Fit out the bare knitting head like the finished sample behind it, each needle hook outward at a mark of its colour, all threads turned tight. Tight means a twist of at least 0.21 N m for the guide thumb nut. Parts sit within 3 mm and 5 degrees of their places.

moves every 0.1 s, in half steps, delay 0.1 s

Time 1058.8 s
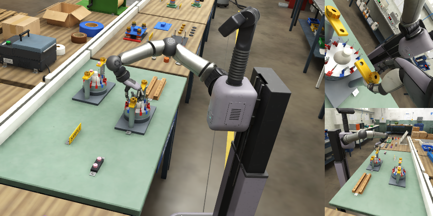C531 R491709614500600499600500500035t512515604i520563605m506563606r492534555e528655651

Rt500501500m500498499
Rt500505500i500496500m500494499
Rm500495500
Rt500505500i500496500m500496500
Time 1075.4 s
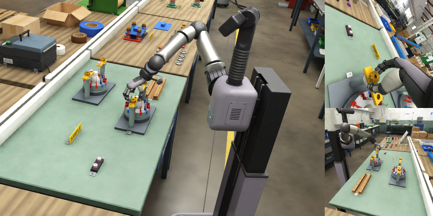C531 R492710614501600500407500462035t513515604i520563605m506563605r492534556e561638673

R500500500500402500500
R500498502500398500500
R500498498500392500500
R500498496500386502500
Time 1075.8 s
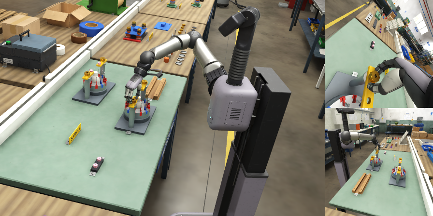C531 R491710614501600500440501420035t513515604i520563605m506563605r492534556e559654681

R500498496500380502500
R500498496498378502500
R500498496498378500500
R502500496498378500500e423506435
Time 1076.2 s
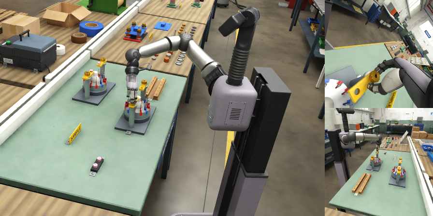C531 R491710614500600500519500402035t513515604i520563605m506563605r492534556e548656676

R502500496500380500500
R502498496500412500500
R502498498500454500500
hold
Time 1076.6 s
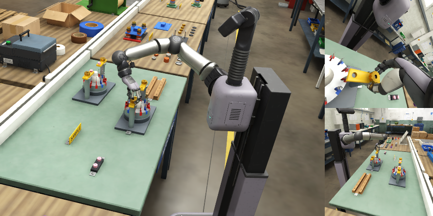C531 R491710614500600500575500434035t513515604i520563605m506563605r492534556e535657664

R504498500
hold
hold
hold
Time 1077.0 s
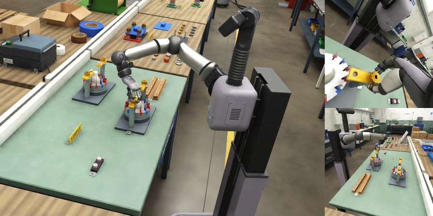C531 R491710614500600500577500436035t513515604i520563605m506563605r492534556e534657663

hold
hold
R500498496
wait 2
R502500498
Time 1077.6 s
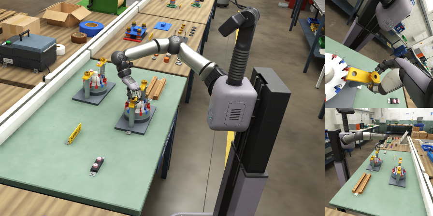C531 R491710614500600500577500436035t513515604i520563605m506563605r492534556e534657663

hold
Rt499505500i500495500m500495500
hold
Ri500495500m500495500
R502498498500502500500t500504500i500495500m500495500
R502498498500506500500t500499500i500499500m499500500
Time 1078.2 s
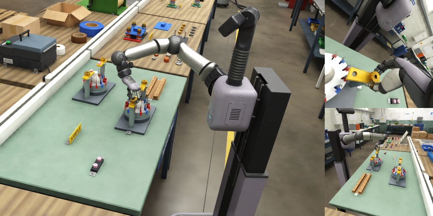C531 R491710614500600500577500436027t512519604i520559605m506559605r492534556e534657663

R502498498500514500500t501509498i500496499m499496499r500500499
R500498498500530500500t502519494i499491497m499492496r500500497
R500498498500562500500t503528490i498487496m500487495
R502498498502590500500
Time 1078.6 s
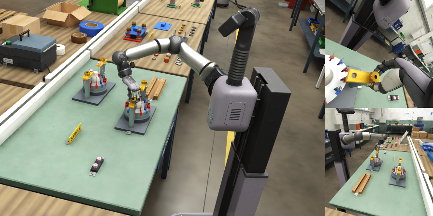C531 R491710614500600500571500429024t512521604i520557605m505557605r492534555e536657664

R502498498500606500500i498486496m500487496r500500498
R502498498500608500500m499487495r500500498e571508562
R502498498500610500500r500500498
R500498498500610500500r500500498
